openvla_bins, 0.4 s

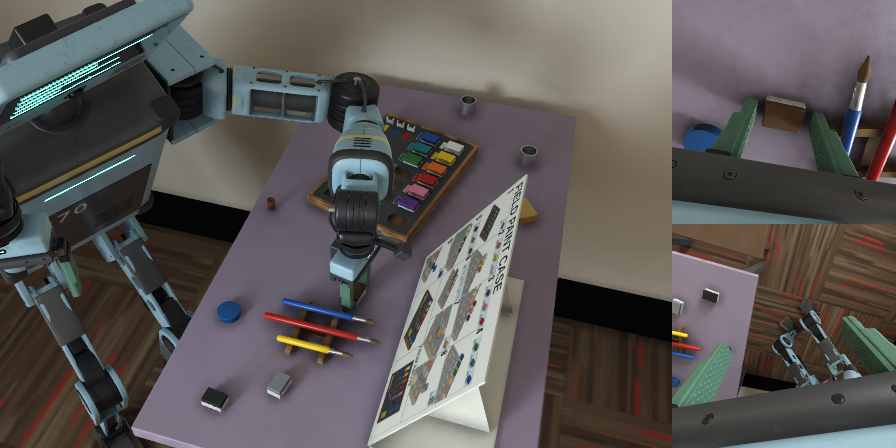R -409 92 945, 1 70 71, -98 14 -13, 110. L 37 123 1332, 1 70 72, -49 63 -61, 53. Base. Camera 1060, -1 -70 -71

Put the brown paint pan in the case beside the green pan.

128 128 128 128 128 128 255 128 128 128 128 128 128 62 128 128 128
